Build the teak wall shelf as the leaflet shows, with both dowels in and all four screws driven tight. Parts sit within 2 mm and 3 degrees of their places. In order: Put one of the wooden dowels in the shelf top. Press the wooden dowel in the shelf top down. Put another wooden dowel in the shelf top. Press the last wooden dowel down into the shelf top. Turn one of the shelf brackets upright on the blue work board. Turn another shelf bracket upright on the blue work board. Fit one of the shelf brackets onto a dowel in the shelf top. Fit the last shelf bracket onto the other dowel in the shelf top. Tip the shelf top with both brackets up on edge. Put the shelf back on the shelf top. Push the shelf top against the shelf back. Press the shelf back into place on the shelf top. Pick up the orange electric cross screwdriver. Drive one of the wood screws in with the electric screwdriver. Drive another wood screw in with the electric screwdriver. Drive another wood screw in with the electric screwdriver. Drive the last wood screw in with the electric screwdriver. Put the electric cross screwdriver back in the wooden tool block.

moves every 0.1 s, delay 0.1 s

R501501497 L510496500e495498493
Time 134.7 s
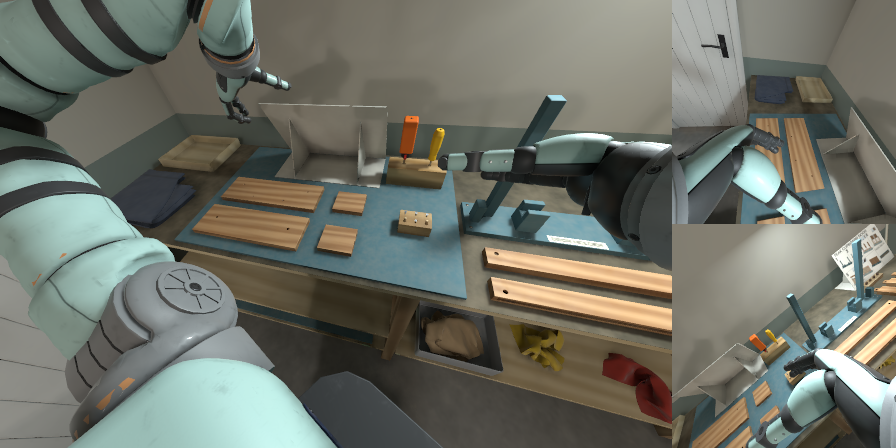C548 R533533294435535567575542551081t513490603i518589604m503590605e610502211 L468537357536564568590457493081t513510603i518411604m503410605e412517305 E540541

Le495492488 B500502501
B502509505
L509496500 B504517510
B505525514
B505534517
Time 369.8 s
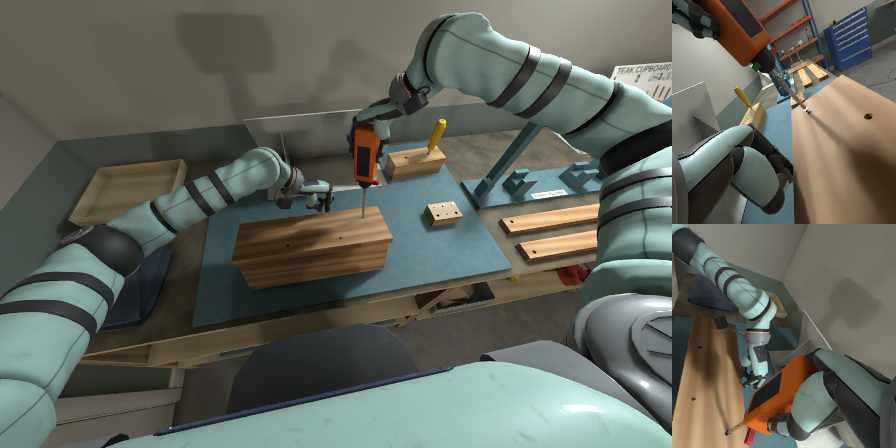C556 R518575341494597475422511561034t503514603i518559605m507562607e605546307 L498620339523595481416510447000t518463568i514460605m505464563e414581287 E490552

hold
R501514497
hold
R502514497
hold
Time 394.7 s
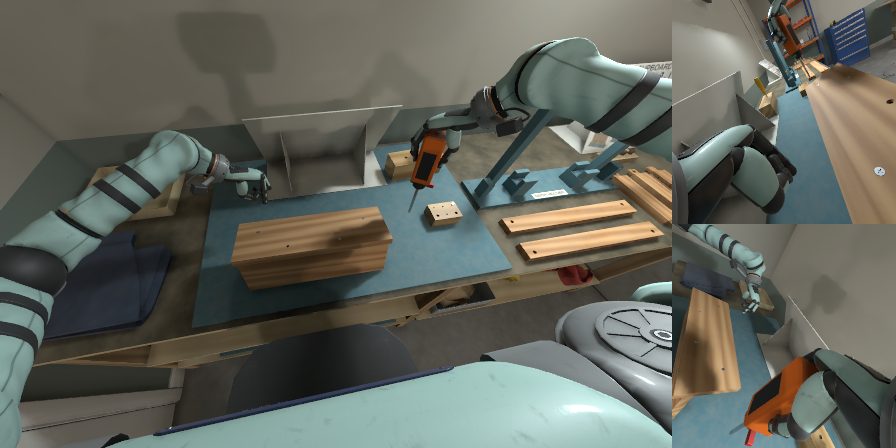C556 R556580344489598487424500565034t502513603i517558605m507561607e627541280 L457614343523595480416509446000t518463568i514460604m505464563e394576276 E490552

R545512515504501499500
R544512515504501500500
R544511515503501500500
R543511514503501500500
R539510513503500500500
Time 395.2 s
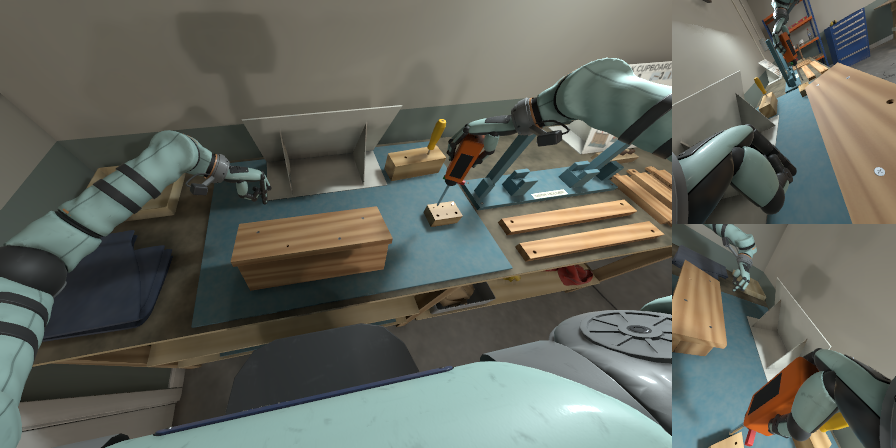C556 R579587352488599492425496566034t502513603i517558605m507561607e630542274 L457614343523595480416509446000t518463568i514460604m505464563e394576276 E490552

R533508511503500499500
R524505507t511546480
R515503504501500499500
R507500501
R501498499501501500500
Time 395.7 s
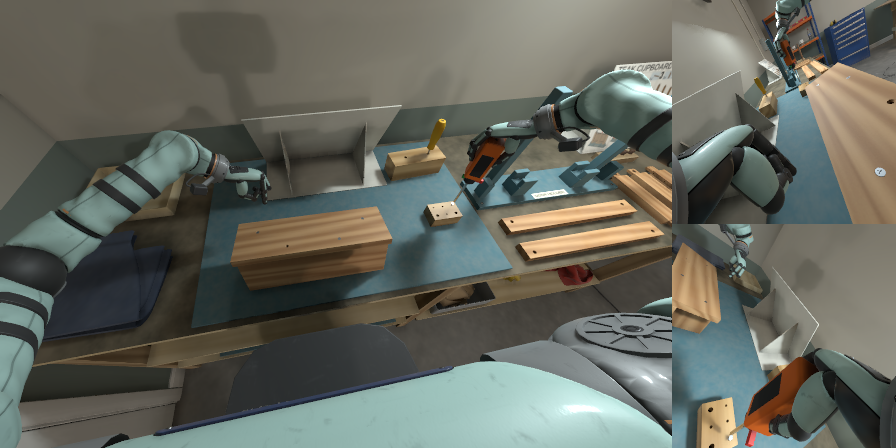C556 R593592357488599496425494565034t501514602i517558605m507561607e630546274 L457614343523595480416509446000t518463568i514460604m505464563e394576275 E490552

hold
hold
R499497499
hold
hold
R500499500
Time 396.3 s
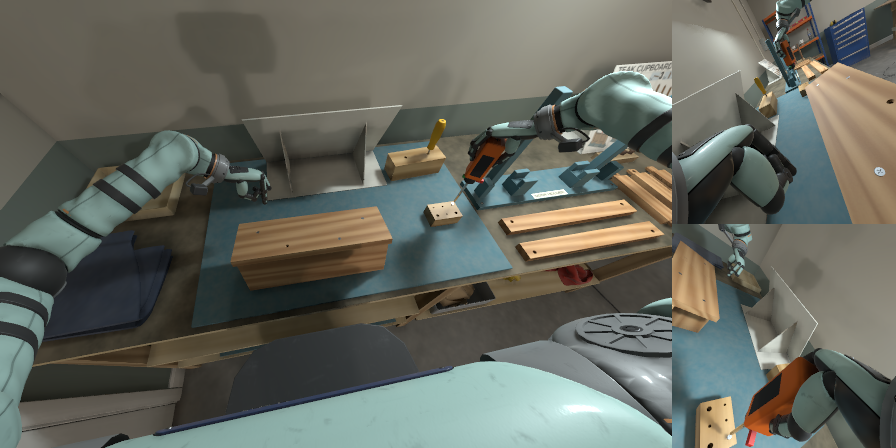C556 R593592358488599496425493566034t501514602i517558605m507561607e630546274 L457614343523595480416509446000t518463568i514460604m505464563e394576275 E490552

R502501502
R501501501
R500501499
R499500498
R499500498
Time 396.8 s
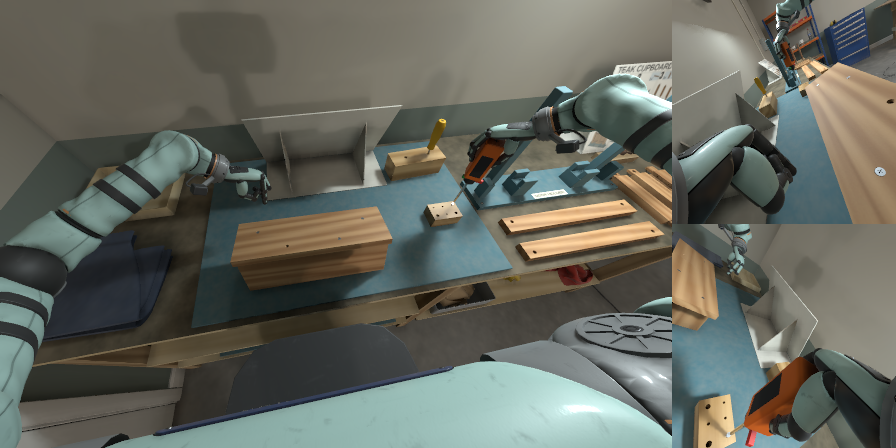C556 R594594359488599496425493566034t501514602i517558605m507561607e630547275 L457614343523595480416509446000t518463568i514460604m505464563e394576275 E490552

R499500498
R499501499
R499501499
R499503498500499499500
hold
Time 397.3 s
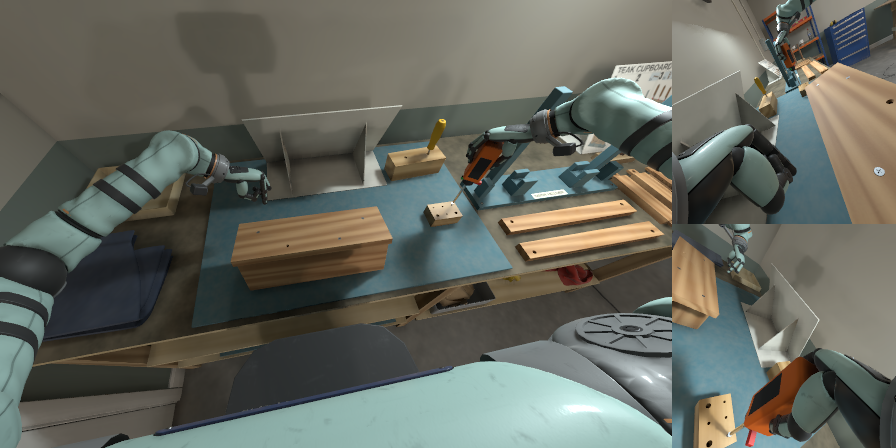C556 R594595359488599497425493566034t501514602i517558605m507561607e630548275 L457614343523595480416509446000t518463568i514460604m505464563e394576276 E490552

R500503499
Rt511546481
hold
hold
hold
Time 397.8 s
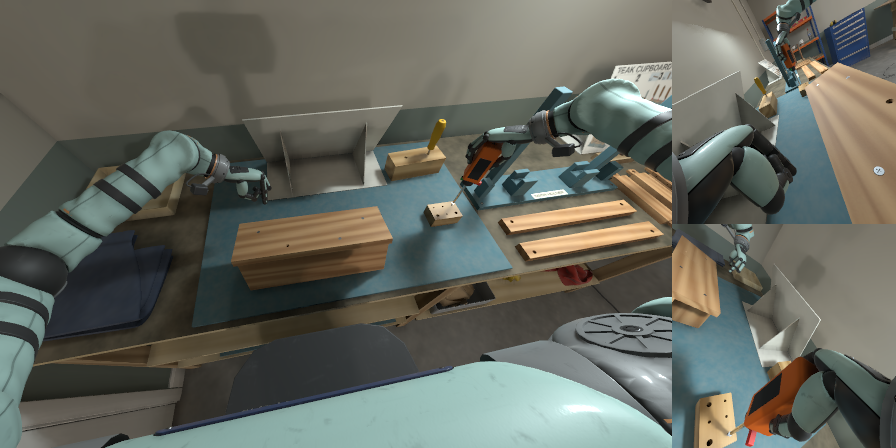C556 R594596359488599497425493565034t501514602i517558605m507561607e630548276 L457614343523595480416509446000t518463568i514460604m505464563e394576276 E490552

hold
hold
R500492498
R500482498
R499476499
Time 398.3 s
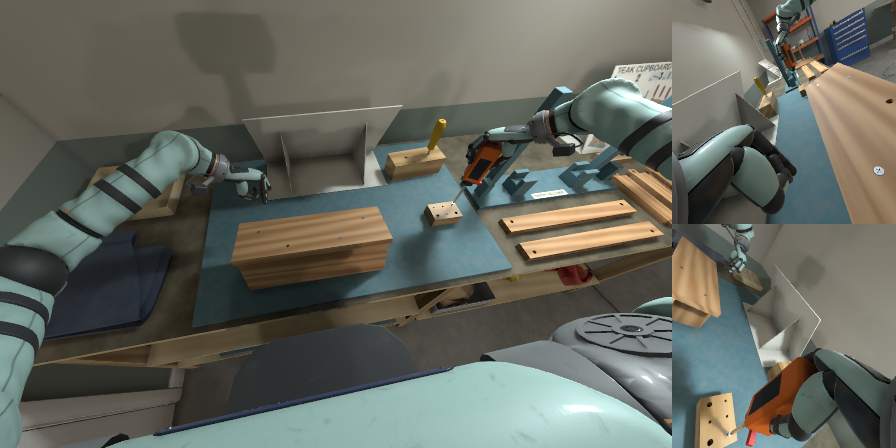C556 R594594359488599496425493565034t501514602i517558605m507561607e630547275 L457614343523595480416509446000t518463568i514460604m505464563e394576276 E490552

R499475498
R498475498
R496474497
R484469493499498500500
R468465489498497500500
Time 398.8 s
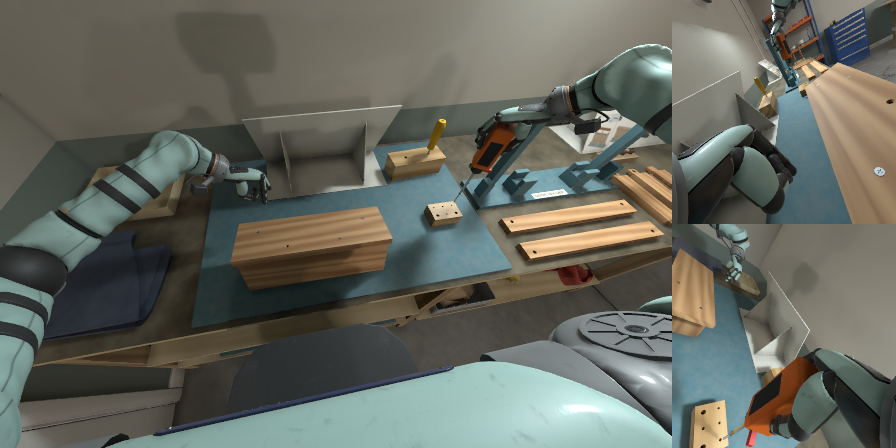C556 R594583359489599497425494565034t501514602i517558605m507561607e630543275 L457614343523595480416509446000t518463568i514460604m505464563e394576276 E490552

R458466486498496500500
R455471484498495501500
R452478483498494501500
R450485483497494501500
R449491483497494501500
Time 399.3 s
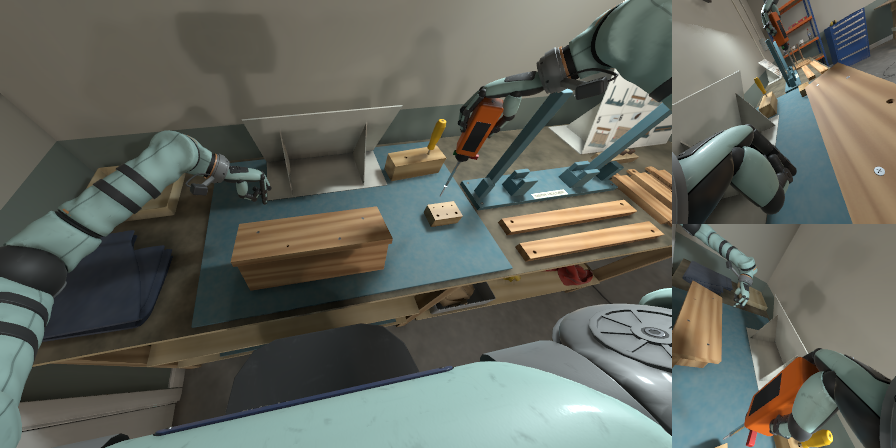C556 R572568352489599492420496559034t500514602i517558605m507561607e628539278 L457614343523595480416509446000t518463568i514460604m505464563e394576276 E490552

R448494483497494501500
R448494482498494500500
R447494482498494500500t510546481
R447495482497494501500
R447495482497494501500
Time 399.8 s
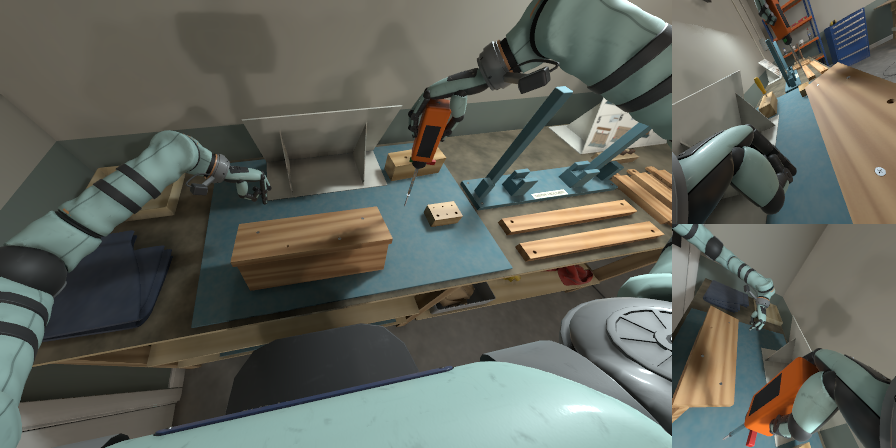C556 R541565342490598485413499549034t500514602i517558605m507561607e618543294 L457614343523595480416509446000t518463568i514460604m505464563e394576275 E490552

R448495482497494501500
R448495483497494501500
R448495483498494501500
R448494482498494501500
R448495482497495501500
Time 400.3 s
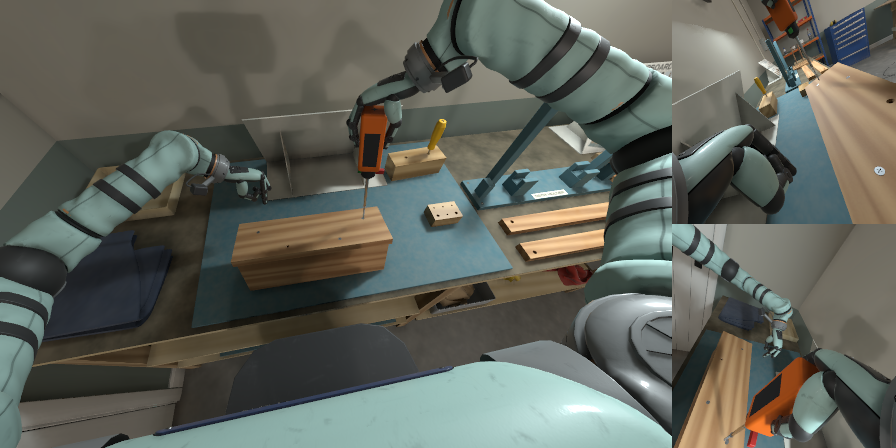C556 R513563332492597478408501539033t499514602i517558605m507561607e600543310 L457614343523595480416509446000t518463568i514460604m505464563e394576275 E490552

R448495482497495501500
R448495482498494501500
R450495483498494501500
R456496485498495501500
R463496487498496501500
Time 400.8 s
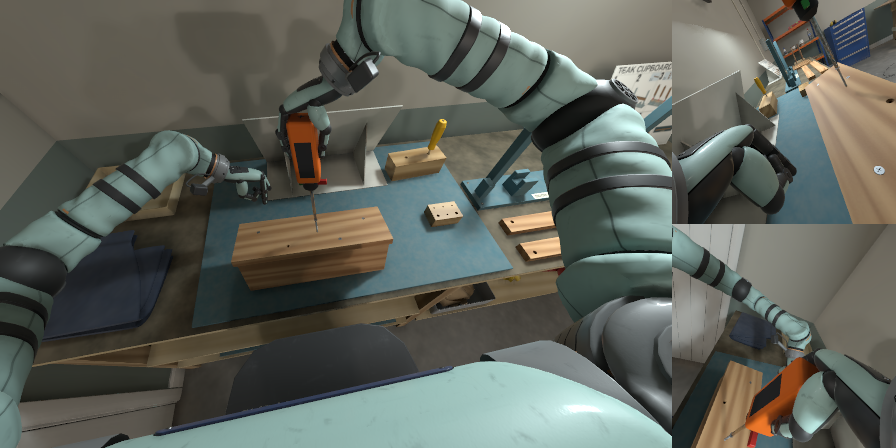C556 R488562324495596473404503529033t499514602i517558605m507561607e581542318 L458614343523595480416509446000t518463568i514460604m505464563e394576275 E490552

R473496490498497501500
R482497493
R491498496t513545481
R498498498500500501500
hold
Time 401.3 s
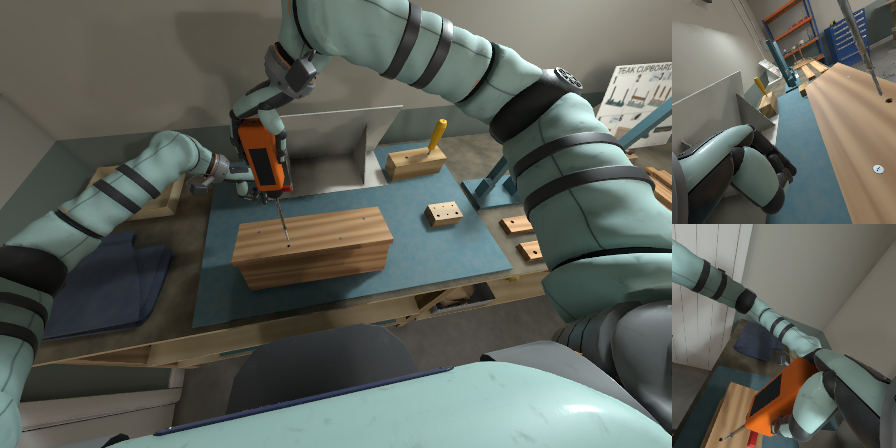C556 R474561320495595470403503525034t499514602i517558605m507561607e568541321 L458614343523595480416509446000t518463568i514460604m505464563e395576275 E490552

hold
hold
hold
R501499497
R502501496
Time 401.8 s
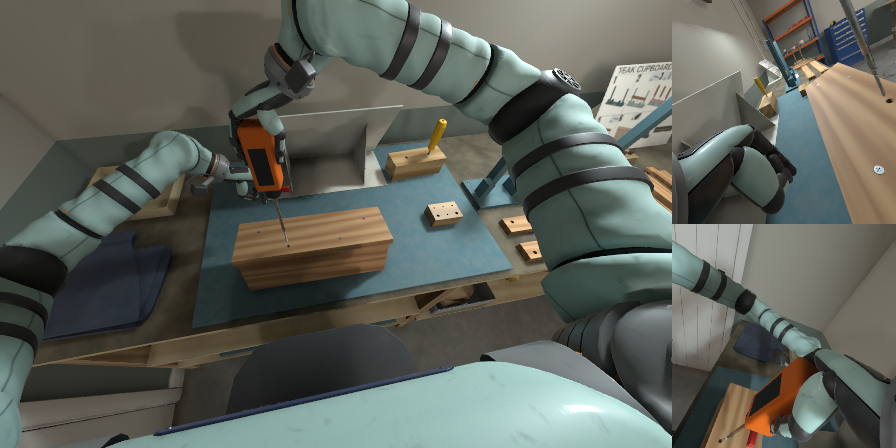C556 R474561320495595470403503525034t500514602i517558605m507561607e569541321 L458614343523595480416509446000t518463568i514460604m505464563e395576275 E490552

R502502496
R501502496
R501502497
R501502498
R501503498
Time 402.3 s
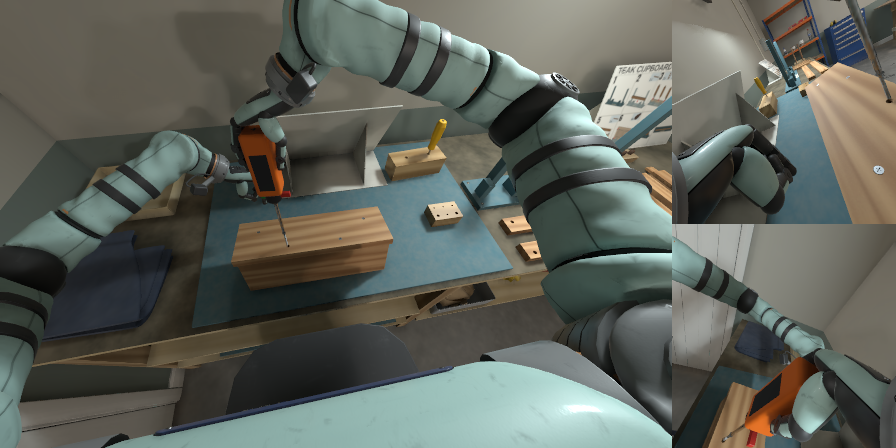C556 R474563318495595470403503525034t500514602i517558605m507561607e569543321 L458614343523595480416509446000t518463568i514460604m505464563e394576275 E490552

R501503497
R501502497
R501502498
R501503498
R501503497
